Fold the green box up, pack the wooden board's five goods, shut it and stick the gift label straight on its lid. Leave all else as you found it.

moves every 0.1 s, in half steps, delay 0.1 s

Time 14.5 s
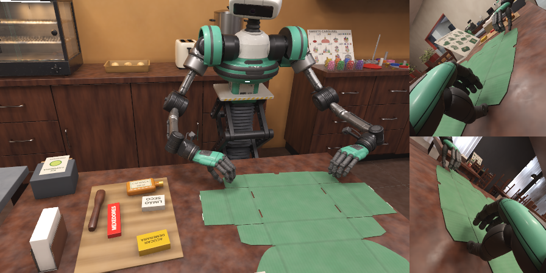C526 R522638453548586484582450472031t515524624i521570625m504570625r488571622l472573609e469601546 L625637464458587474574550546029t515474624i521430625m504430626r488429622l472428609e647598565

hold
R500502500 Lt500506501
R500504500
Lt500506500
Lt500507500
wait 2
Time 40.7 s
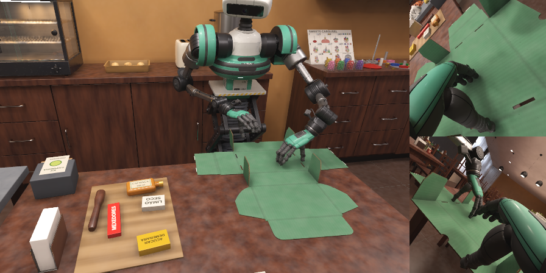C526 R555631535539577450548437439089t515495624i521599625m504598625r487599622l472599605e470598636 L592639492500600498599501516089t515506624i521401626m504403624r487402621l472401605e639591572

R496558501485500487500 Lm499497503
Lt500498500
R500502494500500500500 Lm499496503
R502500496
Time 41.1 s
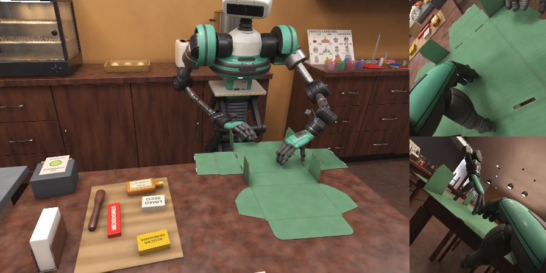C526 R555642537546566441541425448089t515495624i521599625m504598625r487599622l472599605e470598636 L592639492499600498599501516089t515506624i521402626m505403624r487402621l472401605e639592572

R500500492500500500500 Lt500497501
R499498473495500494500 Lm498495503
R500496453489500491500 Lm498494503
R499494443486500488500
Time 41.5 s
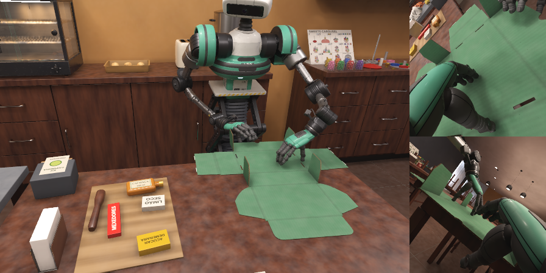C526 R555642534548564439539423450089t515495624i521599625m504598625r487599622l472599605e470599634 L592639492499600498599501516088t515505624i521401626m505403625r487402621l472401605e639592572

R499490446488500490500 L501530501
R501476463494502497500 Lm498493502
R506460478504504504500
R510454485519502515500 Lm498492502
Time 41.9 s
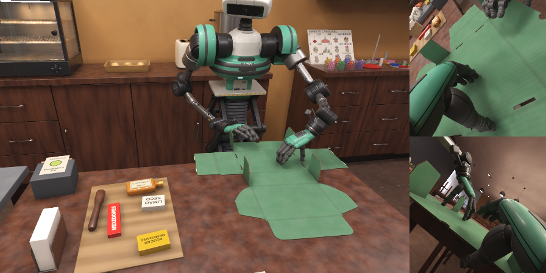C526 R555638526550558435536418455090t515494624i521599625m504598625r487599622l472599605e470604627 L592639492499600498599502516087t515505625i521401626m505404625r487402621l472401605e639592572

R513454479532502522500 Lm498491502
R514458471540502528500t500504501 Lt500498500m498491502
R514462465543504531500e538532462
R510472466540504528500t500506502e533536442 Lm498490501
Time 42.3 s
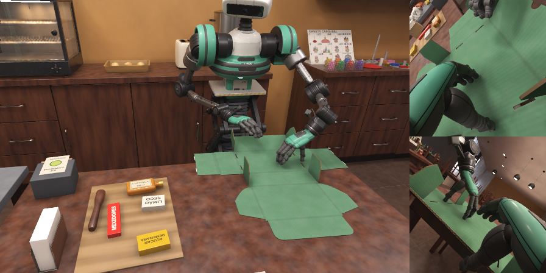C526 R557631523540575447545434440093t515491623i521599625m504598625r487599622l472599605e473605627 L592639492499600498599502516087t515504625i521401626m504403625r487402621l472401605e639592572

R504480469533506524500t499507502e525534430 Lt500499500
R502488470531506521500t499508502e517530418 Lm497490501
R504490469529506519500e515528409
R501494466529506519500t499507501e516522403
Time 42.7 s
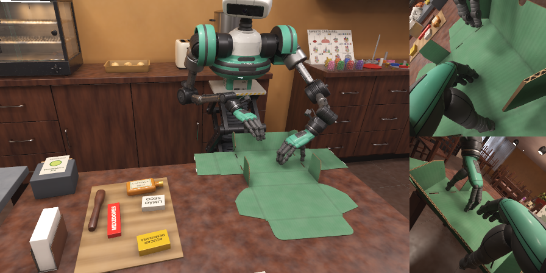C526 R557627518522592468552462424090t516494624i521599625m504598625r487599622l472599605e479612614 L592639492499600498599502516087t515504624i521401626m504403625r487402621l472401605e639592572

R498500466531506518500e516516400 Lt500501500m497489501
R497502465531506518500t498506501e520510402
R497508465533508521500e530504403 Lm498489501
R498520463542508524500t498504500e527494386
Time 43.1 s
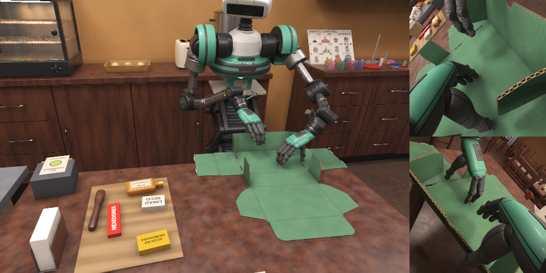C526 R557627514510598485553482417087t516496625i521599625m504598625r487599622l472599605e482615595 L592639492499600498599501516087t515504624i521401626m503402625r487402621l472401605e639592572

R500530462543508525500t498503500e518482379
R498526472529506516500e507484417 Lt500501500
R498514483513502507500 Lm500490501
Rt498504501
